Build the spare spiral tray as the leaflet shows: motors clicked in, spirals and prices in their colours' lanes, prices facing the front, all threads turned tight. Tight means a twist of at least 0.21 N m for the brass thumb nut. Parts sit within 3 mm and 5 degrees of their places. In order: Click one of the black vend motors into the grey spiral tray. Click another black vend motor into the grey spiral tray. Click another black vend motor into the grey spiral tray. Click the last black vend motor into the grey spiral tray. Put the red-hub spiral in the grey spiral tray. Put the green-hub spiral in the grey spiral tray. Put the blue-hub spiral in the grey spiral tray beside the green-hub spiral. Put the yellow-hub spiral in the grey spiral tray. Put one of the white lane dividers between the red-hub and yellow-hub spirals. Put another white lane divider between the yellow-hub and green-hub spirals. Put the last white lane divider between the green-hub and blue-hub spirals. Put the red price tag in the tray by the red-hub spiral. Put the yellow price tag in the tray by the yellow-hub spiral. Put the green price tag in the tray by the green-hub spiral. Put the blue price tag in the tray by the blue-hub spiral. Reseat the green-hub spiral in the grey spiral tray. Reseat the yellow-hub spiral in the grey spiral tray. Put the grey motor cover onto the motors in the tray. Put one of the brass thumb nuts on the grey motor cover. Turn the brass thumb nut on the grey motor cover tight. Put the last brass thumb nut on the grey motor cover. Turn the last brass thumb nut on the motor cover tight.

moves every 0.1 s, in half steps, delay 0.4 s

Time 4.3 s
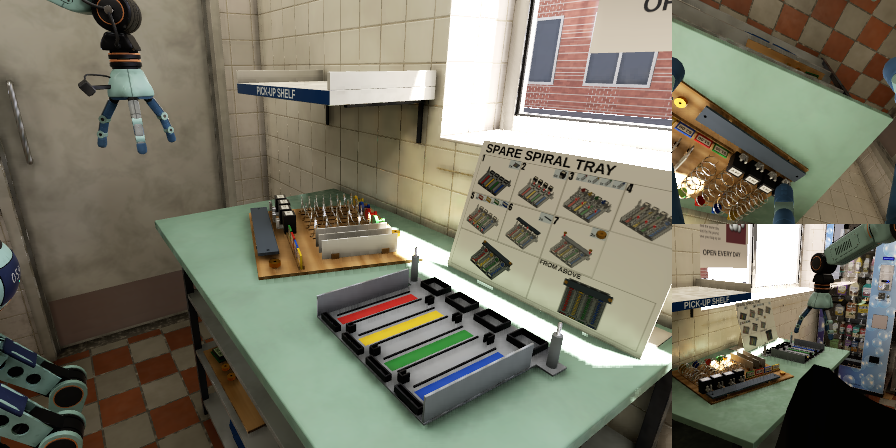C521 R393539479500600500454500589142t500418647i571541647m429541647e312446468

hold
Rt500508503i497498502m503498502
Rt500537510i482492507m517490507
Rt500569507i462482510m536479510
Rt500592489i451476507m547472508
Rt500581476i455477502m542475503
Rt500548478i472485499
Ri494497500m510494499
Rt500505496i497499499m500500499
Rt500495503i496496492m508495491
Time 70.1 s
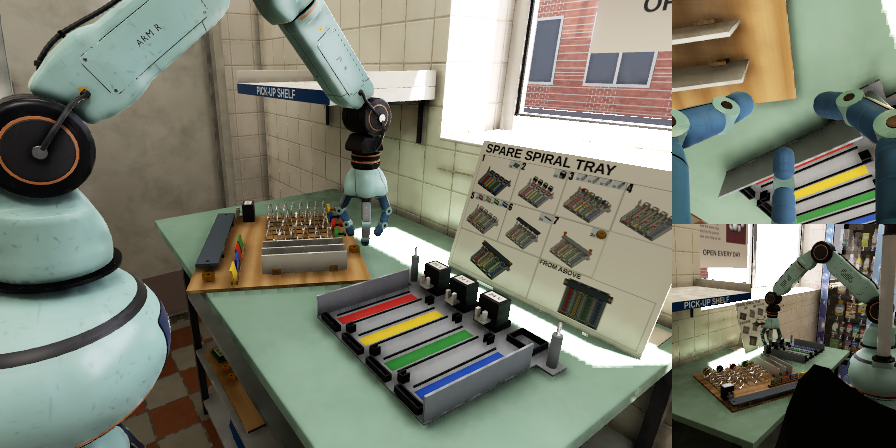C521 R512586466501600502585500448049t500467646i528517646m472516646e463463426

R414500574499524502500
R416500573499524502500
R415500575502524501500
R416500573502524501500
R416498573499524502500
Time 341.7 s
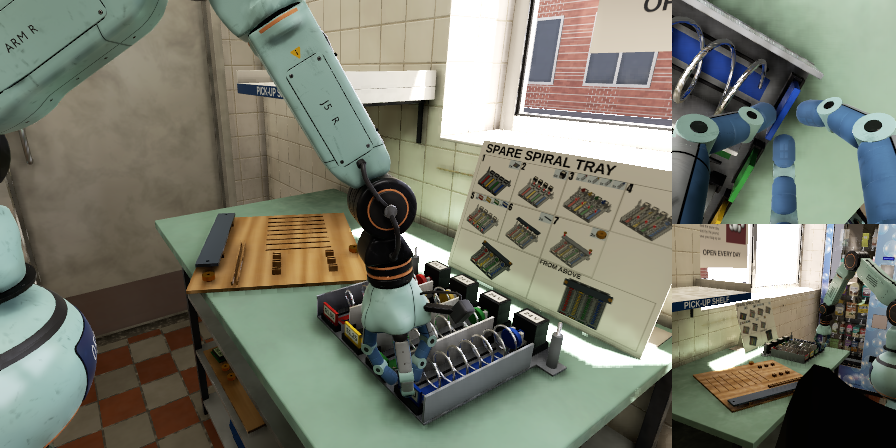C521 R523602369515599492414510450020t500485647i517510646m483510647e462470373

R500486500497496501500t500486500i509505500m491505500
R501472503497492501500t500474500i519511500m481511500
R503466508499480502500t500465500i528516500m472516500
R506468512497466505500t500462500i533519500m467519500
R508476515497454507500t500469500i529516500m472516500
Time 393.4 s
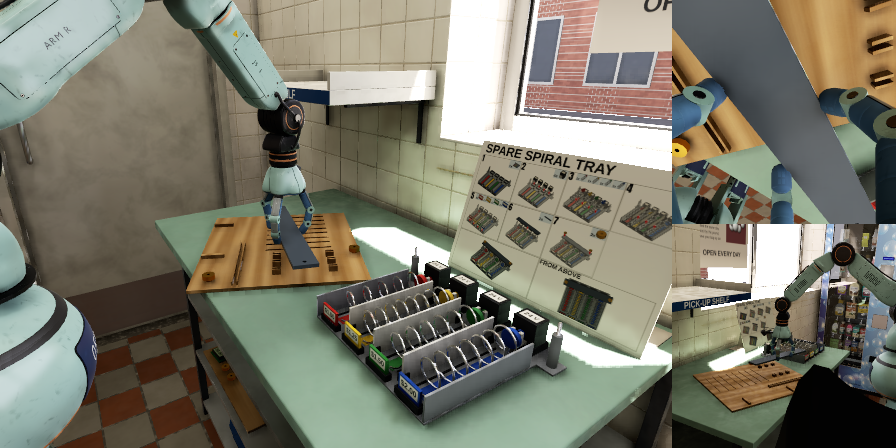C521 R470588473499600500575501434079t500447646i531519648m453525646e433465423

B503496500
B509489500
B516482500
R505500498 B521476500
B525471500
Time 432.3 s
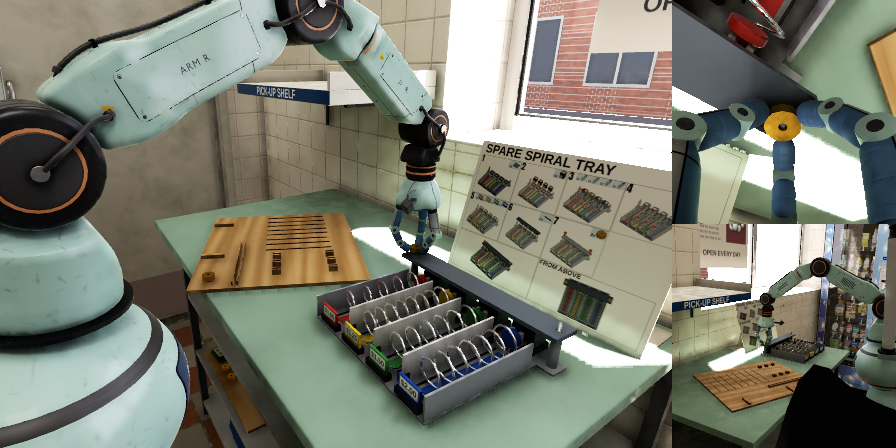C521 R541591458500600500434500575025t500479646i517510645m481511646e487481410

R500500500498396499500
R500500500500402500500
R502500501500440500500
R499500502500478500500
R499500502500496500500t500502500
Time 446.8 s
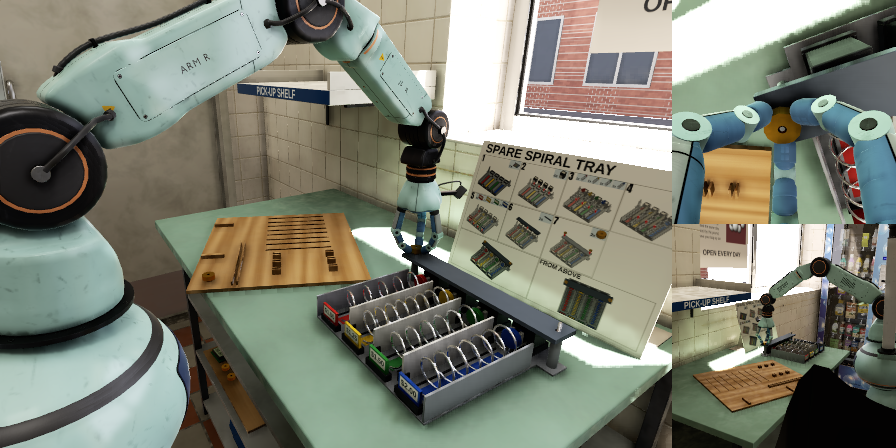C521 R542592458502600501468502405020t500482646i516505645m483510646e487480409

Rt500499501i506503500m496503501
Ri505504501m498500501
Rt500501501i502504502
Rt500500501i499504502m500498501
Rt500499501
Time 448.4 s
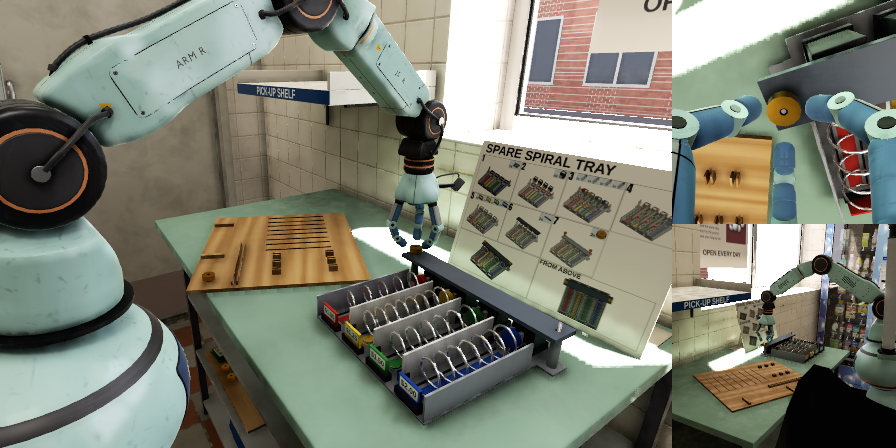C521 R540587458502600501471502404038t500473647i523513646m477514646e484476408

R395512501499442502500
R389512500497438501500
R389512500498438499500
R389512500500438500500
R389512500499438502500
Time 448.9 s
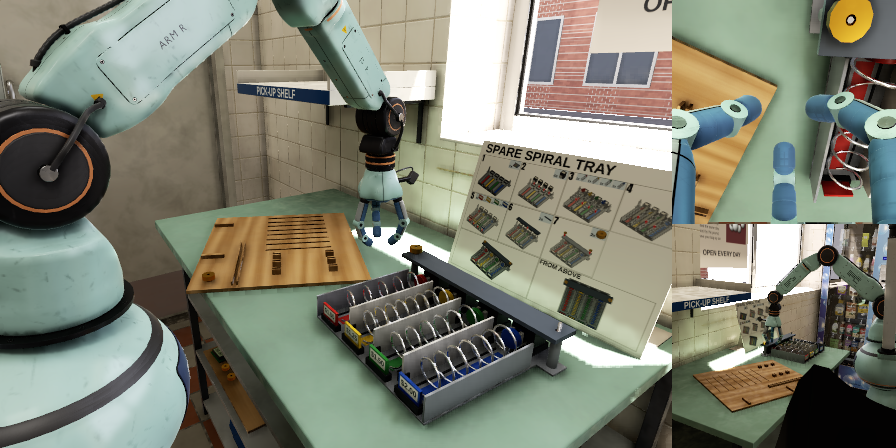C521 R519586457502600501512501401038t500473647i523513646m477514646e474465409

R388512497497438501500
R390512498497438501500
R389512500499438502500
R391512501499438502500
R389512500499438502500
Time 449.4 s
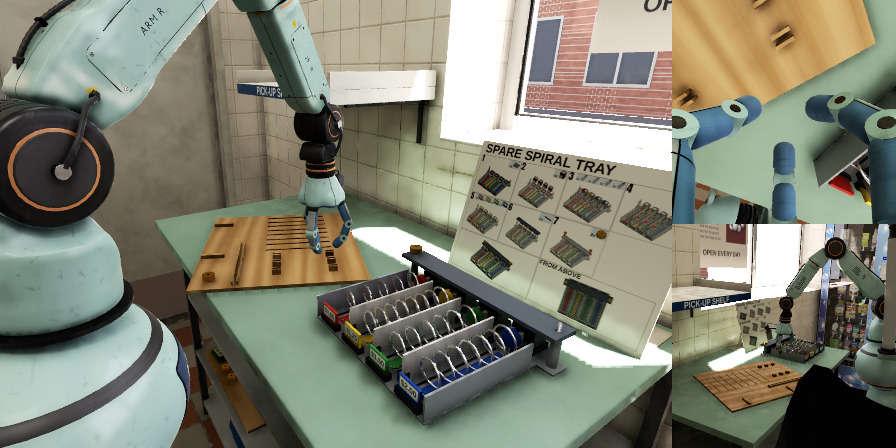C521 R489589457502600501565500424038t500473647i523513646m477514646e461457411

R392512499499440502500
R392512499499440502500
R401512499499444502500
R411512500499452502500
R427516500499460502500
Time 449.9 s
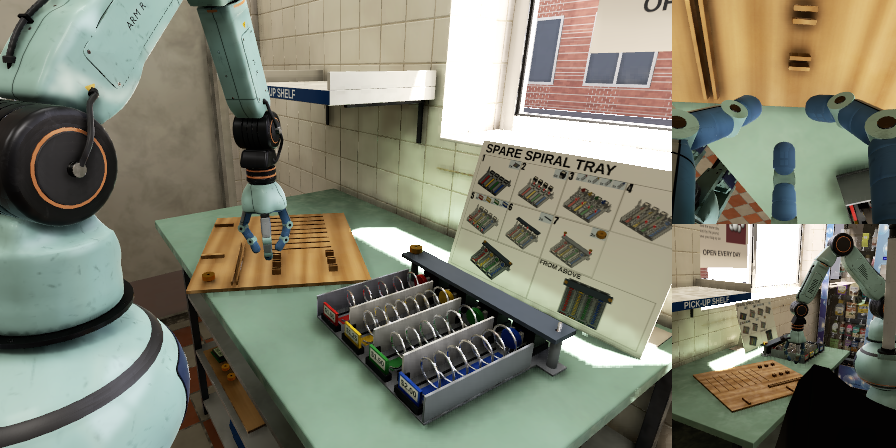C521 R459593457502600501596499473038t500473647i523513646m477514646e447454415

R440522500499466502500
R462526500499478502500
R480526499499490502500
R491516500501496503500
hold
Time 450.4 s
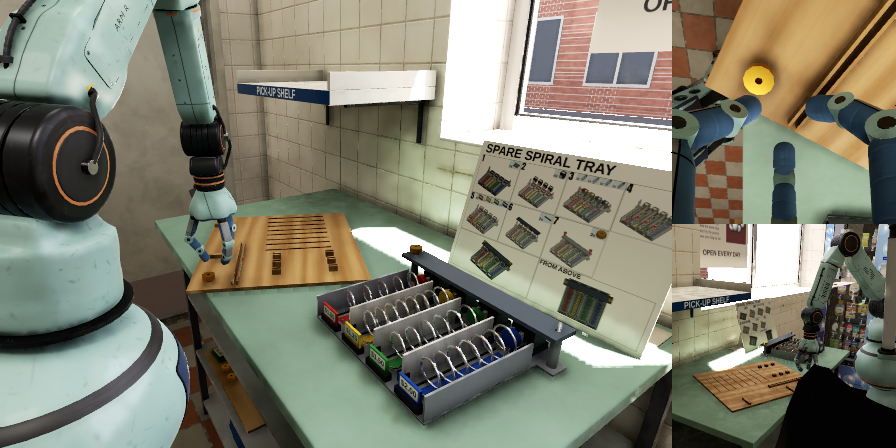C521 R434596456501600500598499521038t500473647i523513646m477514646e434454419

hold
hold
R503504499
R503508499
R503510499
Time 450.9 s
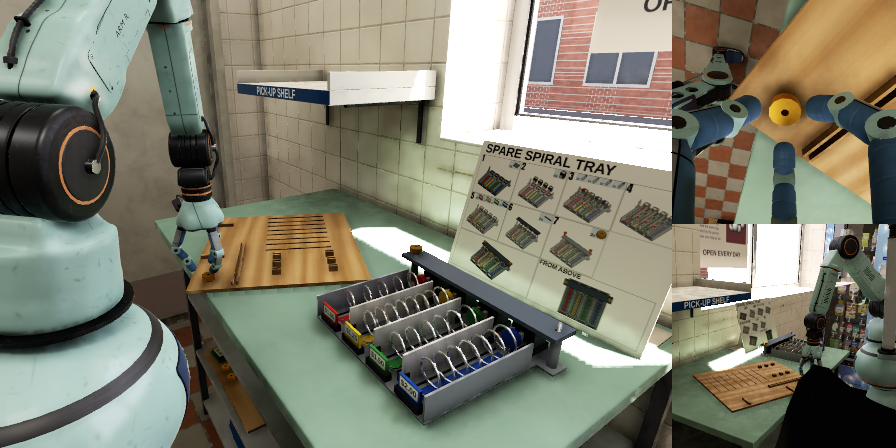C521 R428601456500600500595500532038t500473647i523513646m477514646e432458423

R503510499
R503510499
R502512501
R502512501498502499500
R502512501
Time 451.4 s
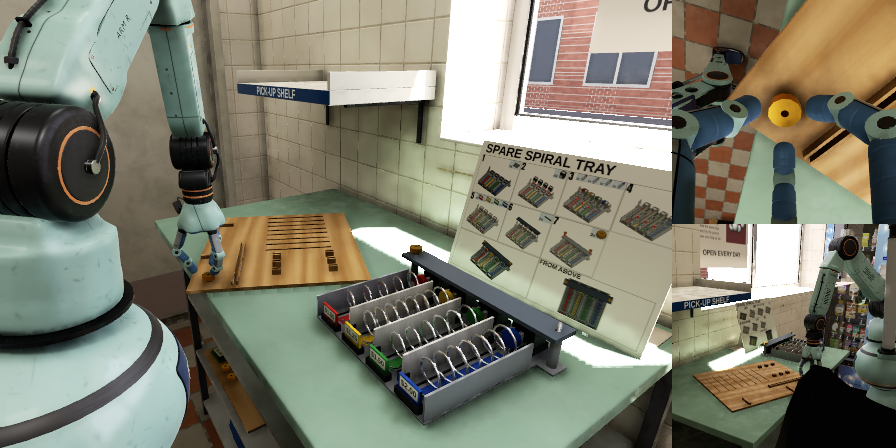C521 R428602456500600500595500532038t500473647i523513646m477514646e432459424

R500512500
R500512500
R500508500
hold
hold
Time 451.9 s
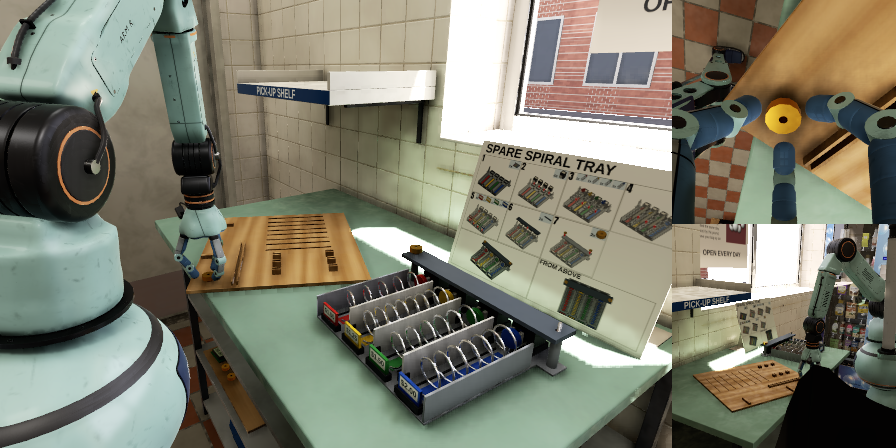C521 R429605456500600499595500531038t500473647i523513646m477514646e432461426

Rt500501500
Rt500505500i497499500m503498500
hold
Rt500505500i497498500m503498500
Rt500505500i497498500m503498500
Ri497498500m503498500
Ri497498500m503498500
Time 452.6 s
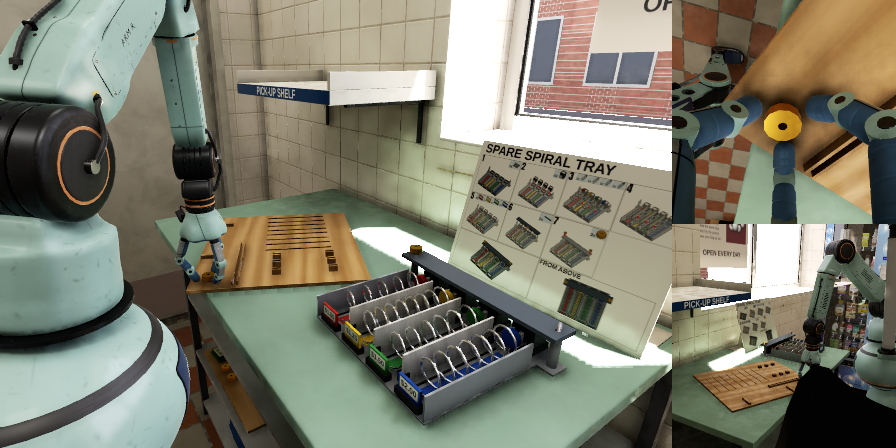C521 R429607456500600499595500531036t500474647i523513646m477513646e432462427

Ri499500500m501500500
Rt500505498i495497498m505497498
Rt500510495i489494494m511493494
Rt500513494i484491492m516491492
R501492498
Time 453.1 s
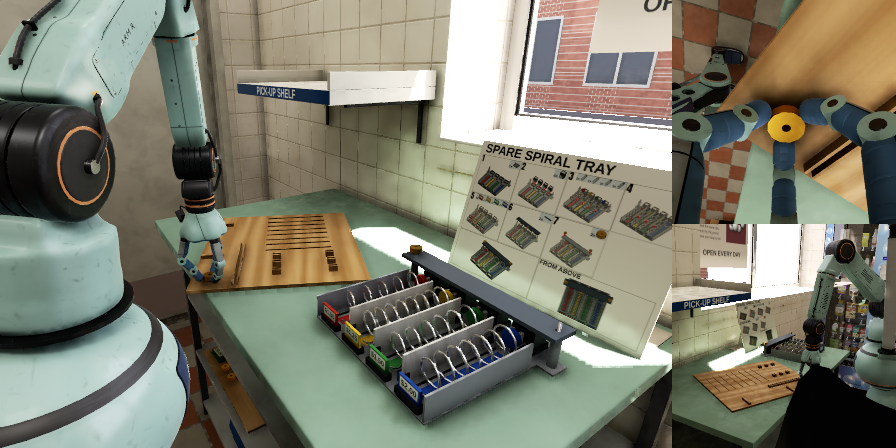C521 R429607456500600499595500531025t500481647i519510646m482510646e432462427

R501476498m514493493
R514466493500492500500
R534464485500482500500
R551470476500474500500
R563480470500468500500
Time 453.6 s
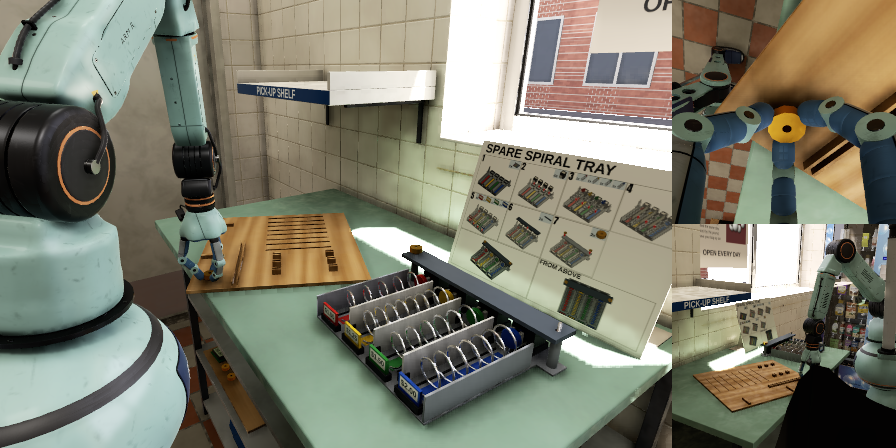C521 R429606456500600499595500531021t500483646i517510646m484509645e432462427

R574486467500464500500
R584488463500458500500
R593486458500454500500
R597486455501452498500
R599486456499450497500
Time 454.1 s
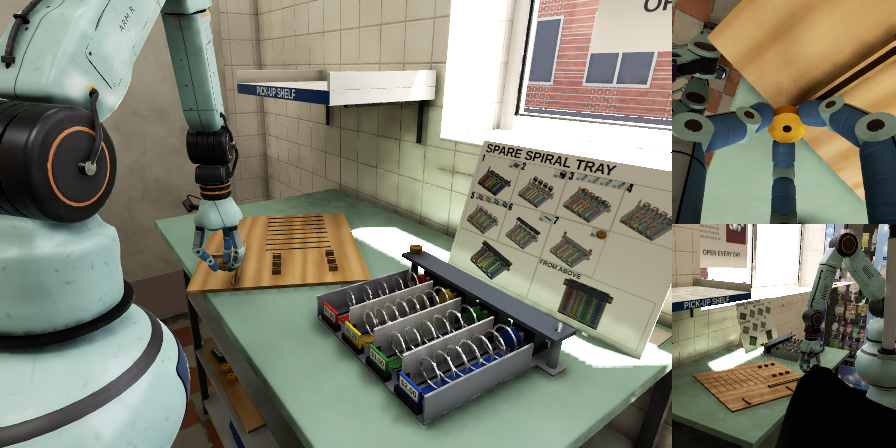C521 R441598450500600500586500551021t500483646i517510646m484509645e438455419

R599486454498448499500
R599486454498448499500
R601486455499450497500
R599488454499450497500
R597486455500450500500
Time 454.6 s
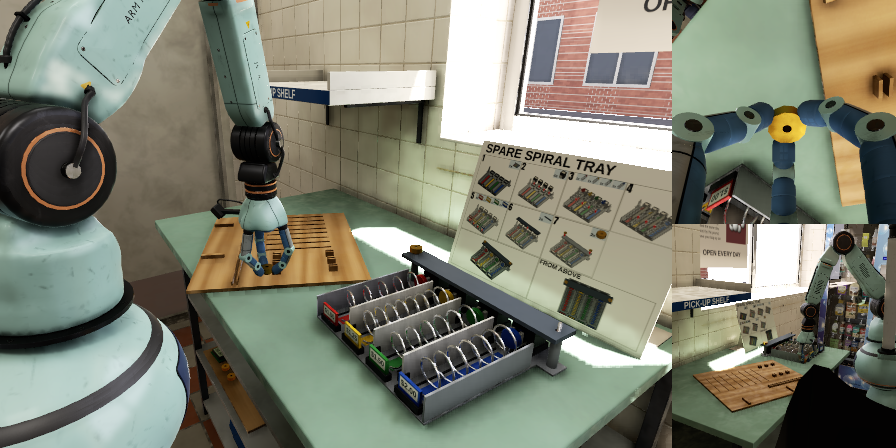C521 R466595439499600500557500582021t500483646i517510646m484509645e453452409

R599486454498448499500
R599486454499450497500
R599488456499450497500
R597488455498450499500
R599486454498448499500t500510495i486490492m514494493
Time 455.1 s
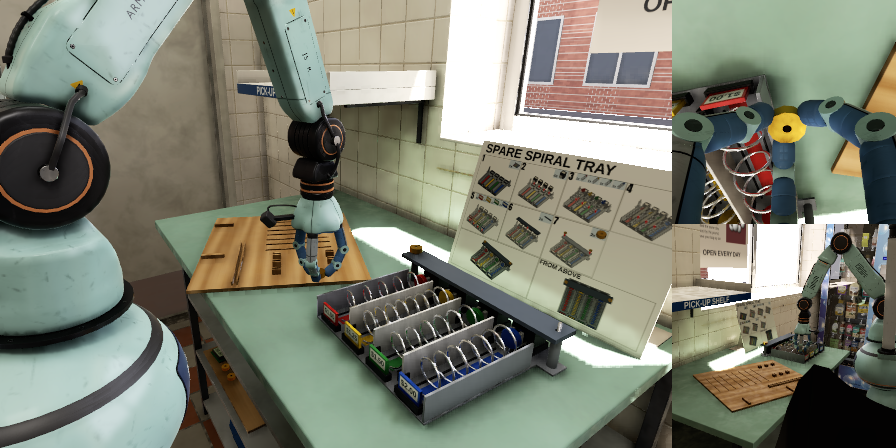C521 R493591427499600500514500599021t500483646i517510646m484509645e465451398

R599486454501450498500
R597486455501450498500
R597486455499450497500
R597488455498450499500
R599486454498450499500
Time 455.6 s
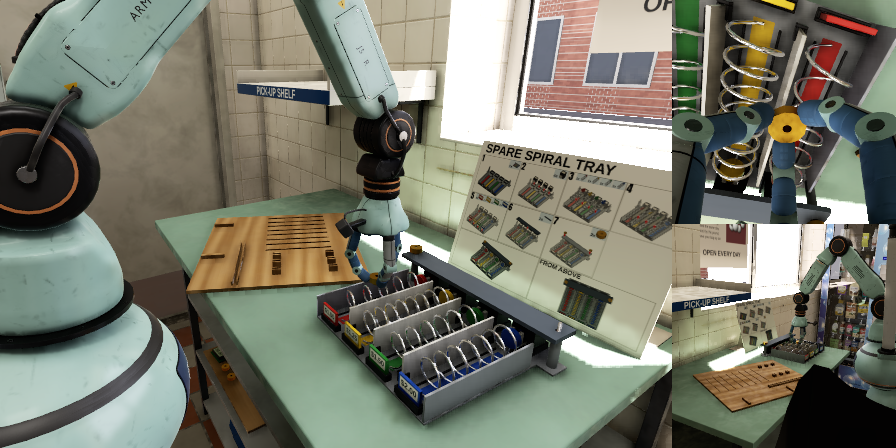C521 R520587415499600500467500594021t500483646i517510646m484510645e476454390

R599486454499450497500
R597486455501450498500i485492492
R597486455500450500500
R594488456499452497500
R588490460499456497500
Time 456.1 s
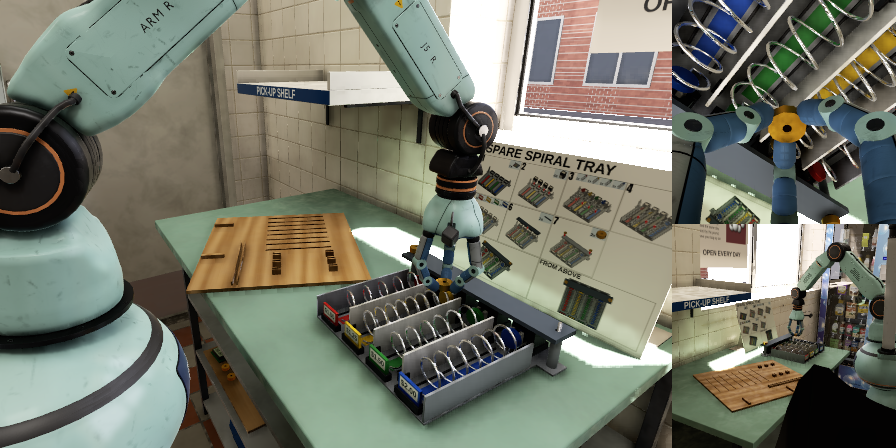C521 R547584403499600500428500570021t500483646i518509646m484510645e487460382

R577490464501460498500
R568496468500464500500
R560504471498470499500
R543514480499478497500
R525520490501488498500
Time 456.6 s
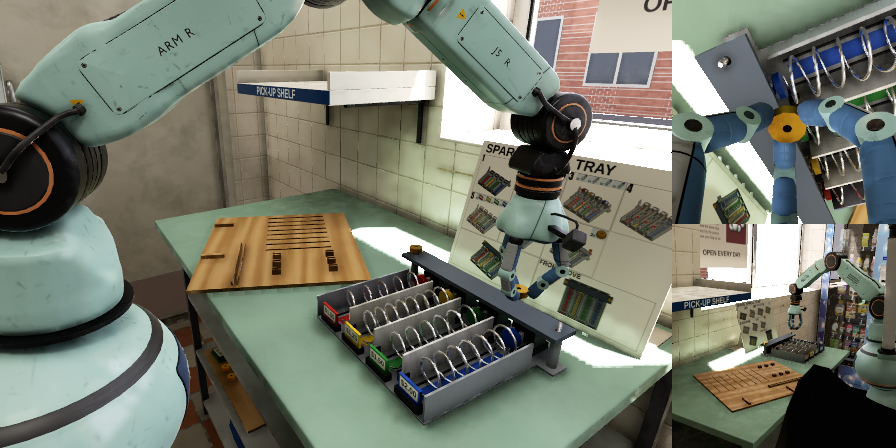C521 R570581393499600500407500536021t500483645i517510646m484510645e498472376

R511516496
R503508499500498500500
hold
hold
R500502500
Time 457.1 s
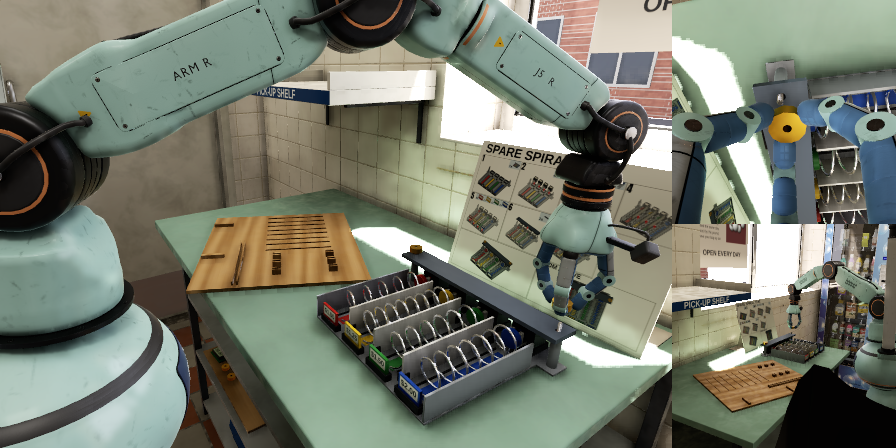C521 R584583386499600500401499512021t500483645i517510646m484510645e506484372

R502506501501500498500
R503508504
R503510504
R501512503
R502512501
R502510501
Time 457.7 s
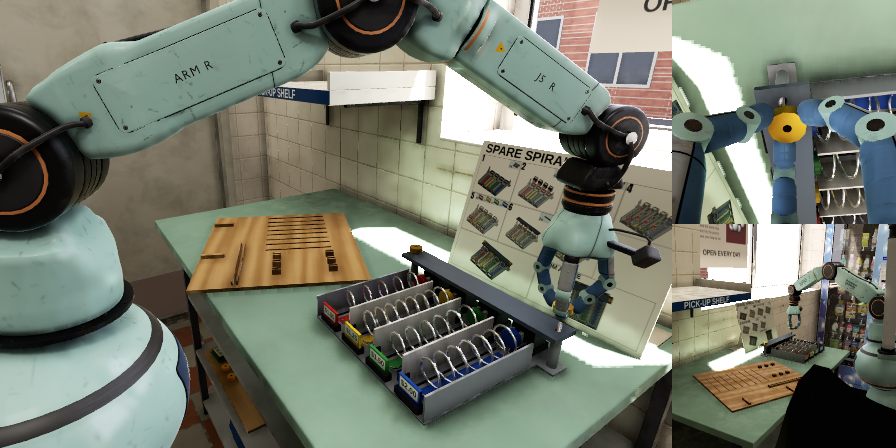C521 R584584386500600500401500511021t500483645i517510646m484510645e506485372

R500510500
R500510500t500510496i484492491
R502512501
R502512501
R500512500
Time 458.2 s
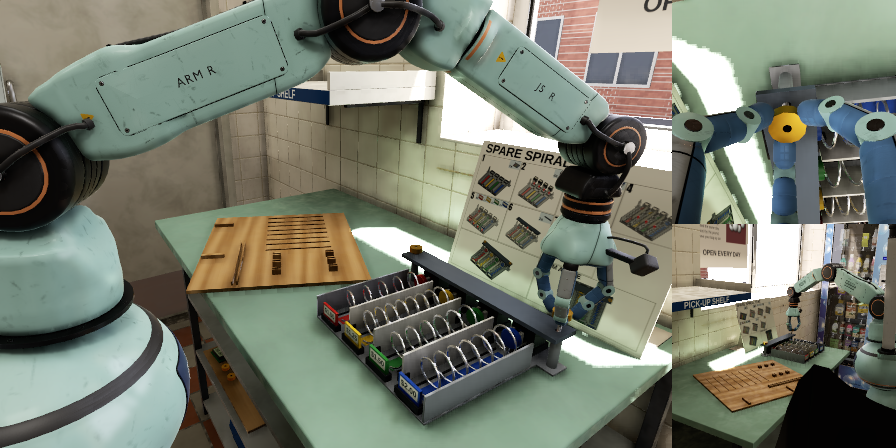C521 R585587387500600500401500511021t500483645i517510646m484510645e507487373

R500510500
R500510500
hold
R500500500
hold
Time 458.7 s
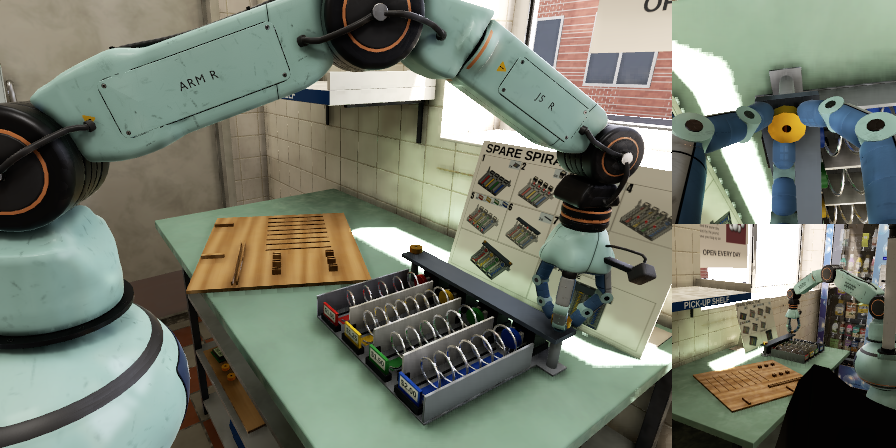C521 R585590387500600500401500511021t500483646i517510645m484509645e508489373

hold
hold
hold
hold
R500500500500546500500
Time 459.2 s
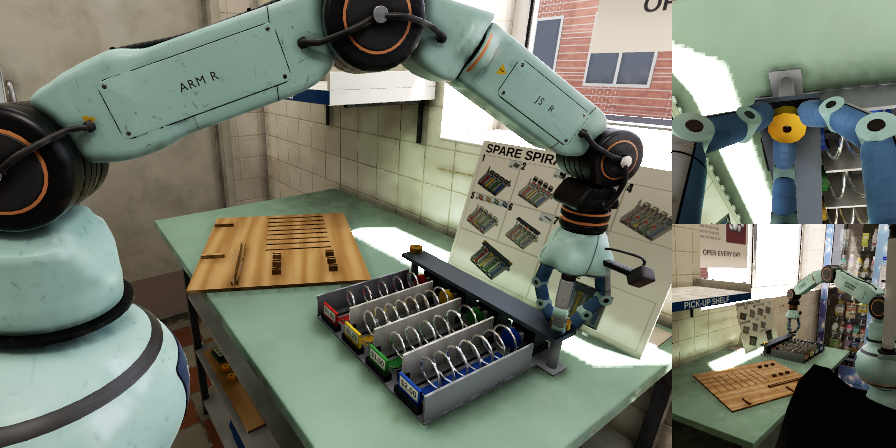C521 R585591387500600500401500511021t500483646i517510645m484510645e508490373

R501502498500592500500
R499502497500610500500
R499502497500610500500
R499502497502610501500
R499502497502610501500
R498502499502610501500
R498502499500608500500
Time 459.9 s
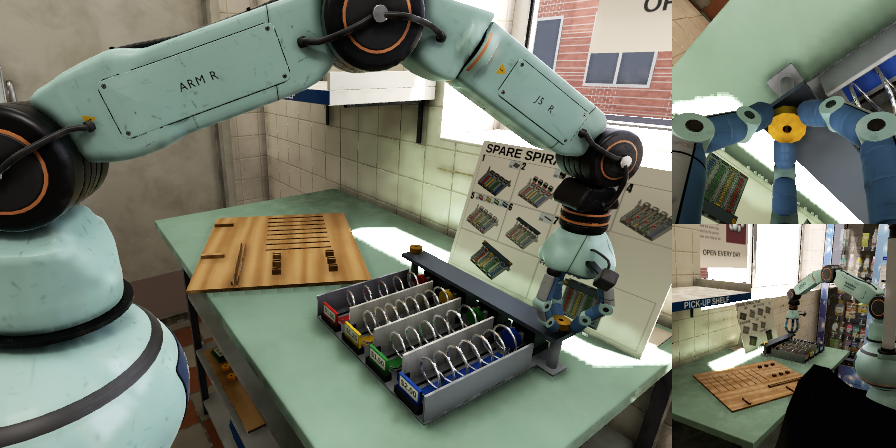C521 R585591387500600500427501569021t500483646i517510645m484510645e508490373

R496502498500610500500
R496502498502612501500
R498502499502610501500
R497502501502610501500
R497502501502610501500
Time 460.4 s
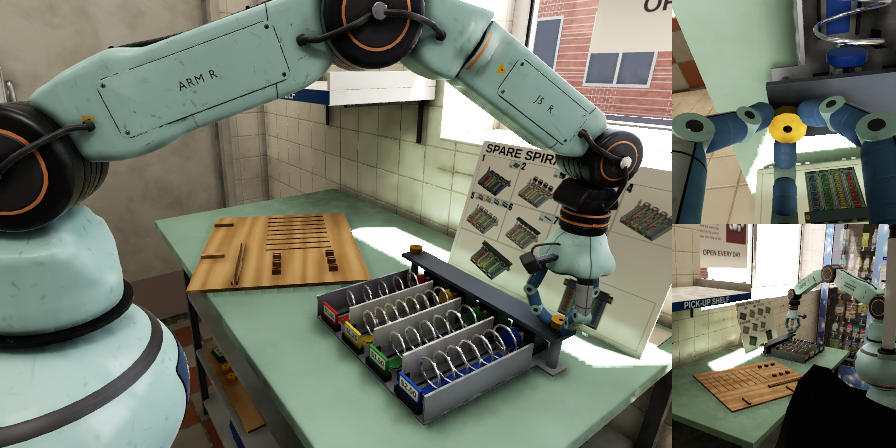C521 R584591386500600500521500598021t500483646i517510645m484510645e508489373

R497502501502612501500
R499502502499608502500
R499500502499608502500
R499500502502610501500
R499500502503612499500
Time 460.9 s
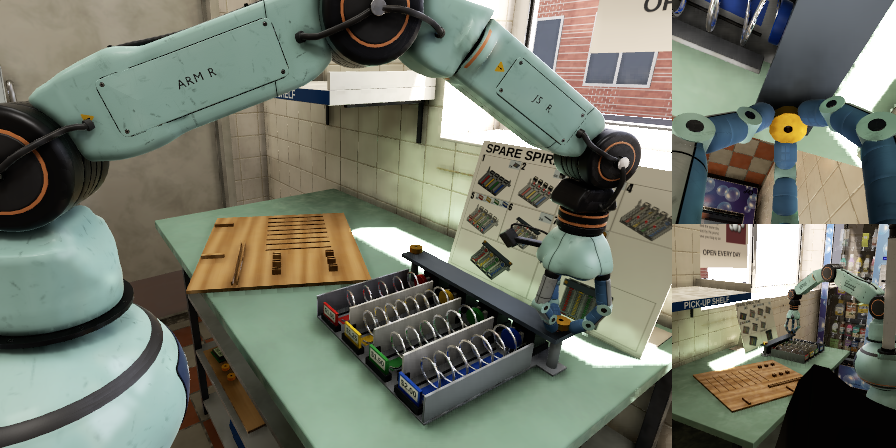C521 R584591387500600501595499531021t500484646i518510645m484511645e508488372

R499500502500610500500
R501500503500612500500
R501500503500612500500t501509495i484492492m512491493
R502500501502610501500
R502500501502610501500
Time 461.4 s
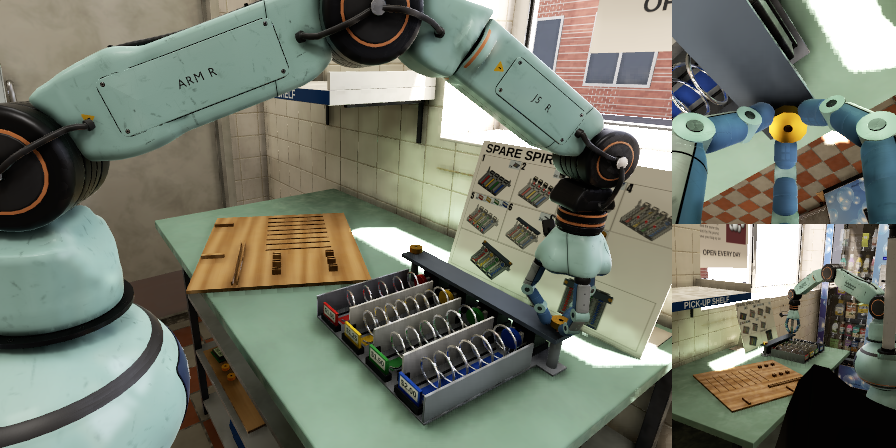C521 R584591387500600501577500436021t500484646i518510645m485511645e508488373

R502498501500610500500t501509496i483492492m512492494
R502498501500610500500
R502498501500610500500
R503498499500610500500
R503498499500604500500t501510495
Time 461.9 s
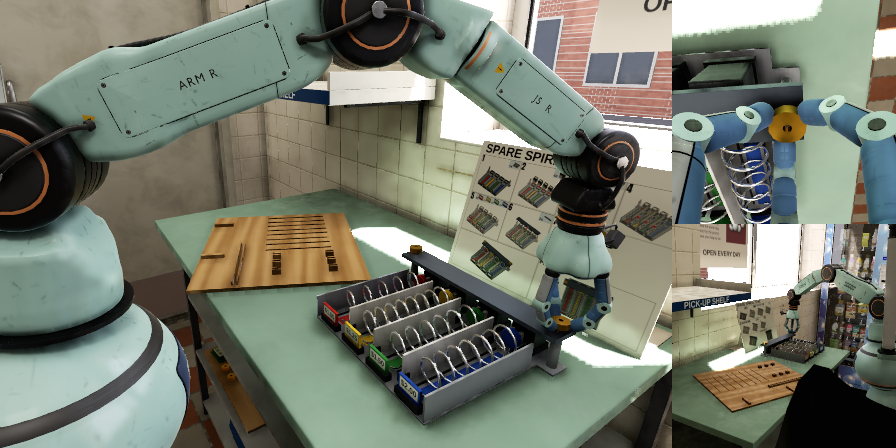C521 R584591388500600500483500401021t500483646i518509645m484510645e508489373

R500498500500566500500
R500498500500524500500
hold
hold
Rt501508497i487494494m510495495
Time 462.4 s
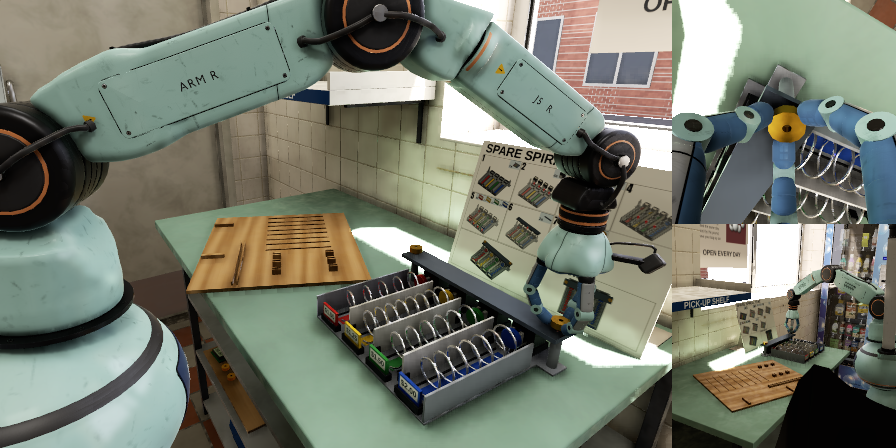C521 R585591387500600500409500458021t500483646i517510645m484509645e508489373

Rt500503499i496498498m504498498
Rt500499500i501500500m499500500
Rt500497500i503501500m497501500
Ri502501500m498501500
hold
R500500500500492500500
R500502500500456500500t500498500i499500500
R500502500500418500500t500497500i500500501m499501500
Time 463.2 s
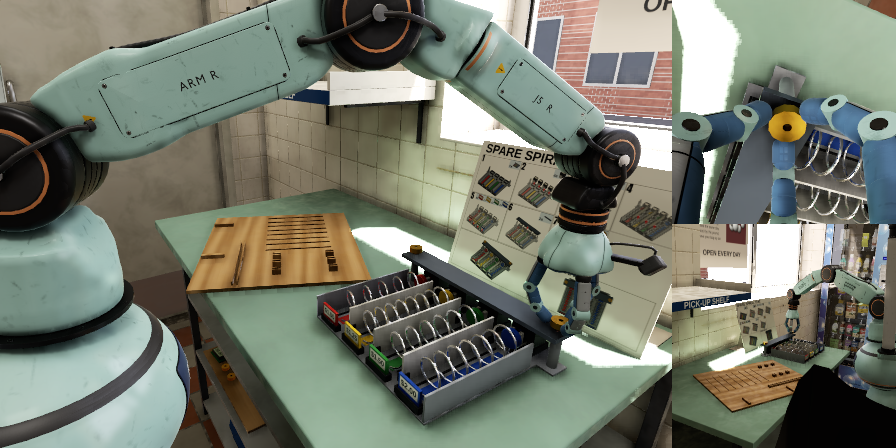C521 R585591387500600500408500462026t500481646i520511646m482510646e508489373

R500500500500400500500i500501501m499501501
R500500500500396500500m499501501
R498500499500394500500
R498500499498396499500
R501500498498396499500
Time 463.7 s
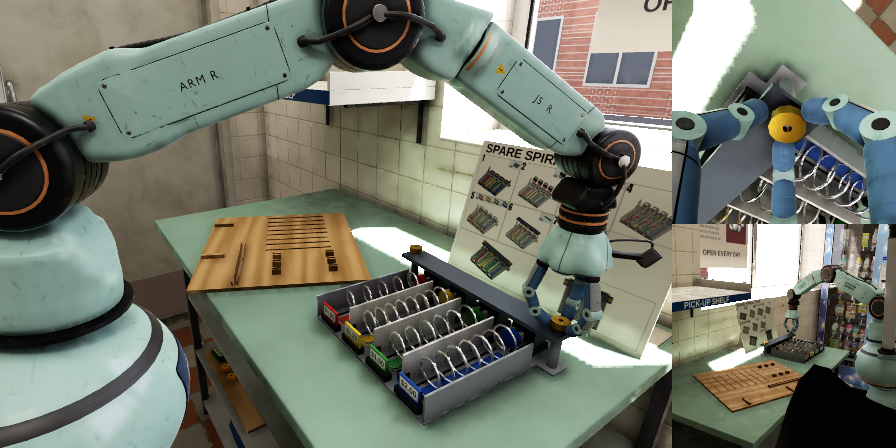C521 R585591388500600500430500428029t500478646i520511646m480511646e508489373

R500500500500396500500
R500500500499396502500
R500500500498396499500
R500500500500396500500
R500500500500396500500
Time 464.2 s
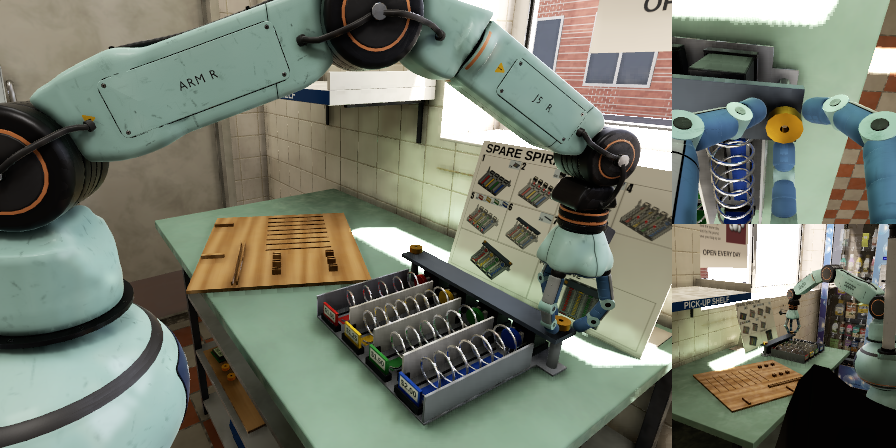C521 R585591387501600500520500402031t500477646i520512647m480512647e508489373

R499500497498396499500
R498500499498396499500
R500500500499394502500
R500500500499396502500
R500500500498396499500
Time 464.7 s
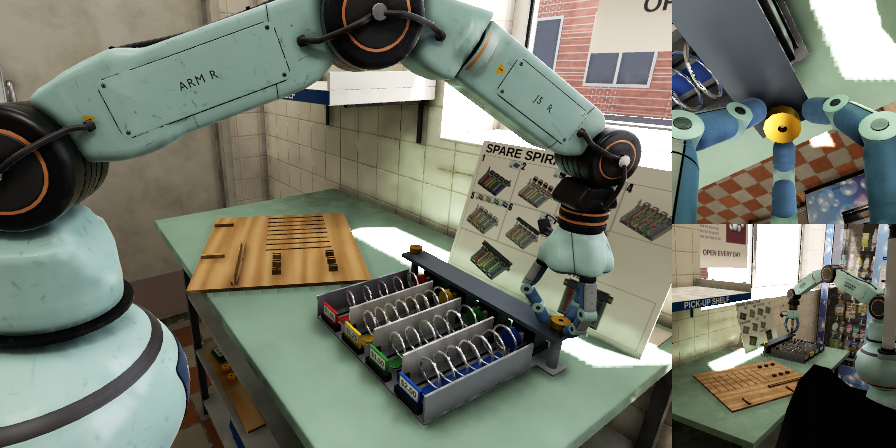C521 R585591387500600500592500461031t500477646i520512647m480512647e508489373

R500500500498396499500
R500500500500396500500
R500500500500398500500
R500500500498394499500
R500500500498396499500
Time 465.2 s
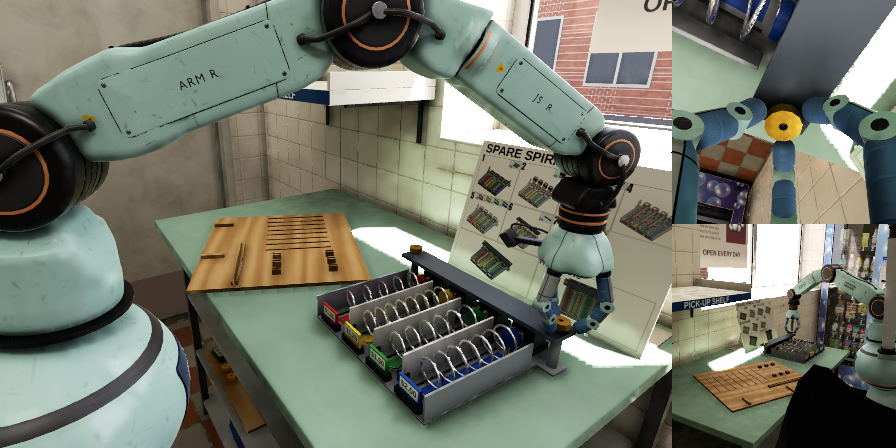C521 R584591387501600499583500555031t500477646i520512647m480512647e508489373

R500500500499396502500
R500500500499396502500
R500500500498396499500
R498500499498396499500
R498500499500396500500
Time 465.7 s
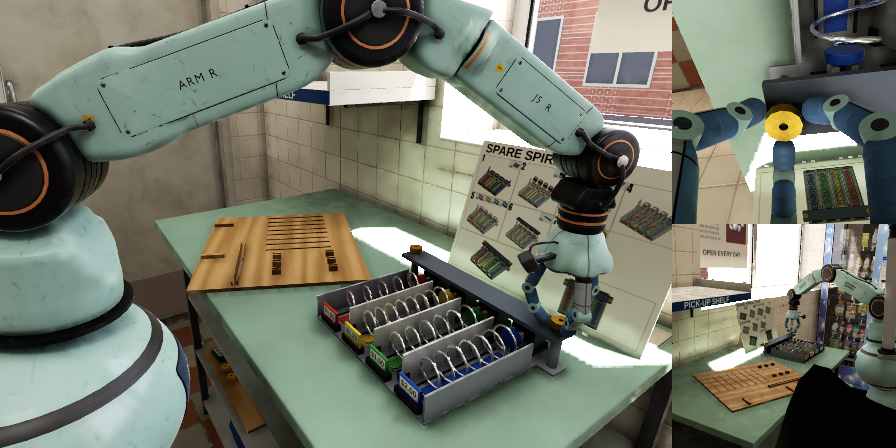C521 R584591387501600500511500599031t500477646i520512647m480512647e508489373

R500500500500396500500
R500500500500396500500
R500500500498404499500
R500500500498438499500
hold
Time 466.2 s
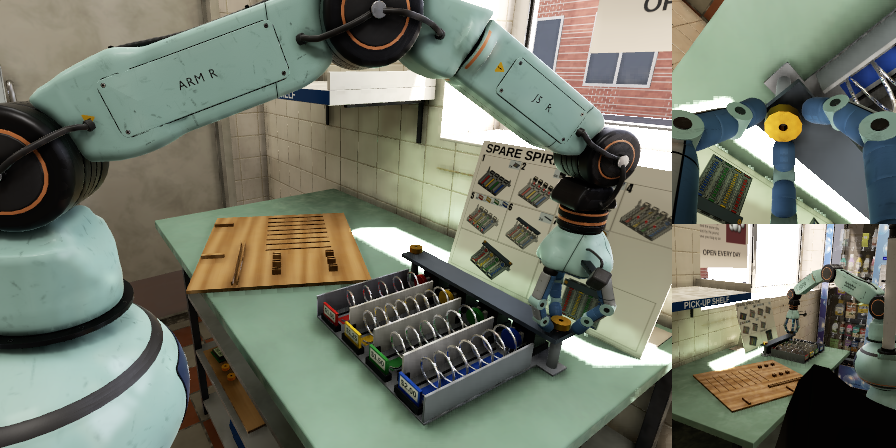C521 R584591387500600500418500557031t500477646i520512647m480512647e508489373

hold
hold
Rt500504501i496497500m504497500
R501500498
Rt500504500m504498500
